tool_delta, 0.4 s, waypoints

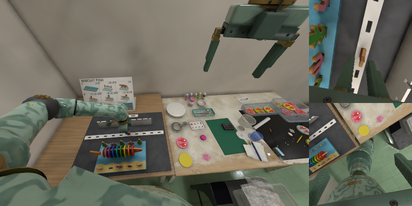R 200 129 249, 0 100 0, 96 0 -26, 110. L -189 641 359, 0 100 0, -8 0 100, 21. Base. Camera 723, 0 71 70, 100 0 0

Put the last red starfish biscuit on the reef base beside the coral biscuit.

R500500500 L500505522500499500500 B500500500
